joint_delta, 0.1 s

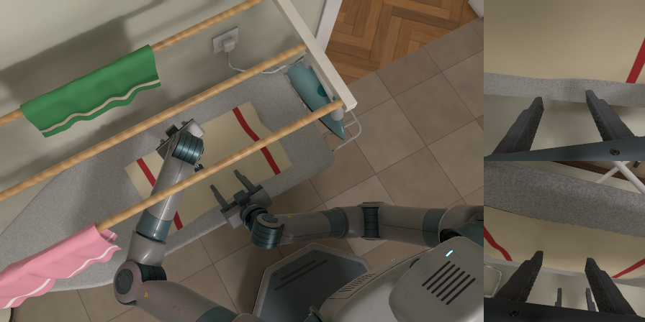R joints 19 -6 -64 106 -28 -94 53, 525 144 929, 76 6 -65, -8 100 -1, 70. L joints 48 33 -55 99 34 -83 64, 720 209 948, 50 0 -87, -20 97 -12, 70. Torso joints 841. Camera 216 263 2295, 24 -13 -96, -48 -88 0

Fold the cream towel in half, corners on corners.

R508499477472494502546500 L526466458459514487431500
